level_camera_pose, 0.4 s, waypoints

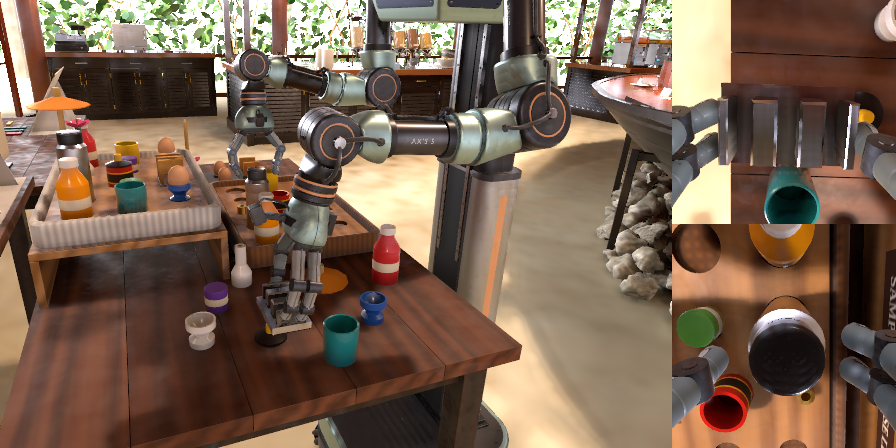R -177 321 1143, 5 99 -14, -93 0 -36, 69, tips 0 -44 145, 12 43 146, -12 43 146. L -63 361 624, -24 96 -10, -37 0 93, 77, tips 0 49 146, 12 -45 147, -12 -44 147. Base. Camera 1259, 1 37 93, 100 -3 0
R456580536505599486407500464069t500500500i500500500m500500500 L484590406476596490463500593077t500500500i500500500m500500500 B500500500

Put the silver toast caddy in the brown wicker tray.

R447569538506599485407500463071i500501500m500501500 L489592407476597490462501593062t500491500i500507500m500508500
